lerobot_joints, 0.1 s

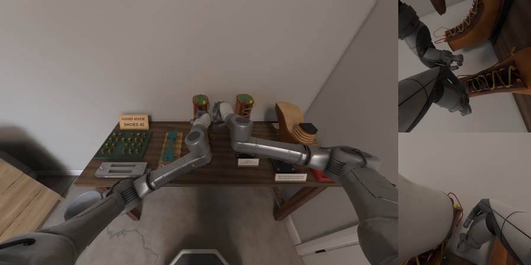R joints 52 48 -67 110 -13 -54 102, 727 -80 206, 60 32 -73, 77 0 64, 6, tips 17 35 122, 18 67 124, 7 47 80, -11 43 71. L joints 39 14 -52 102 -36 -70 -2, 701 19 203, 81 51 -29, -58 79 -22, 0, tips 18 -44 123, 19 -58 125, 7 -49 68, -11 -46 61. Torso joints 665. Base. Head 0 42. Camera 140 -2 610, 74 0 -67, 0 -100 0
{"right_j1.pos": 52.4, "right_j2.pos": 47.9, "right_j3.pos": -67.1, "right_j4.pos": 109.9, "right_j5.pos": -13.4, "right_j6.pos": -54.5, "right_j7.pos": 102.5, "right_grip.pos": 5, "right_thumb_x.pos": 17.1, "right_thumb_y.pos": 34.9, "right_thumb_z.pos": 122.2, "right_index_x.pos": 18.2, "right_index_y.pos": 66.6, "right_index_z.pos": 123.8, "right_middle_x.pos": 6.9, "right_middle_y.pos": 46.6, "right_middle_z.pos": 79.9, "right_ring_x.pos": -10.7, "right_ring_y.pos": 43.3, "right_ring_z.pos": 71.0, "left_j1.pos": 38.6, "left_j2.pos": 13.8, "left_j3.pos": -51.8, "left_j4.pos": 101.6, "left_j5.pos": -35.7, "left_j6.pos": -69.9, "left_j7.pos": -1.5, "left_grip.pos": 0, "left_thumb_x.pos": 18.5, "left_thumb_y.pos": -44.1, "left_thumb_z.pos": 123.4, "left_index_x.pos": 19.5, "left_index_y.pos": -57.8, "left_index_z.pos": 124.6, "left_middle_x.pos": 6.9, "left_middle_y.pos": -48.9, "left_middle_z.pos": 68.0, "left_ring_x.pos": -10.6, "left_ring_y.pos": -46.2, "left_ring_z.pos": 60.9, "t1.pos": 665.0, "forward.pos": 0.0, "left.pos": 0.0, "turn_left.pos": 0.0, "pan.pos": 0.0, "tilt.pos": 42.0}

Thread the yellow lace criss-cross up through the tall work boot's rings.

{"right_j1.pos": 52.5, "right_j2.pos": 50.0, "right_j3.pos": -67.1, "right_j4.pos": 111.4, "right_j5.pos": -12.0, "right_j6.pos": -51.2, "right_j7.pos": 102.0, "right_grip.pos": 6, "right_thumb_x.pos": 16.7, "right_thumb_y.pos": 34.8, "right_thumb_z.pos": 122.2, "right_index_x.pos": 17.8, "right_index_y.pos": 66.1, "right_index_z.pos": 123.2, "right_middle_x.pos": 6.8, "right_middle_y.pos": 46.6, "right_middle_z.pos": 80.0, "right_ring_x.pos": -10.8, "right_ring_y.pos": 43.3, "right_ring_z.pos": 71.1, "left_j1.pos": 37.5, "left_j2.pos": 11.8, "left_j3.pos": -53.4, "left_j4.pos": 94.3, "left_j5.pos": -53.4, "left_j6.pos": -69.2, "left_j7.pos": 21.8, "left_grip.pos": 0, "left_thumb_x.pos": 19.5, "left_thumb_y.pos": -53.1, "left_thumb_z.pos": 119.5, "left_index_x.pos": 20.8, "left_index_y.pos": -49.9, "left_index_z.pos": 120.7, "left_middle_x.pos": 6.9, "left_middle_y.pos": -48.9, "left_middle_z.pos": 67.9, "left_ring_x.pos": -11.6, "left_ring_y.pos": -46.2, "left_ring_z.pos": 59.9, "t1.pos": 665.4, "forward.pos": -0.1, "left.pos": -0.1, "turn_left.pos": 0.0, "pan.pos": 0.0, "tilt.pos": 41.9}
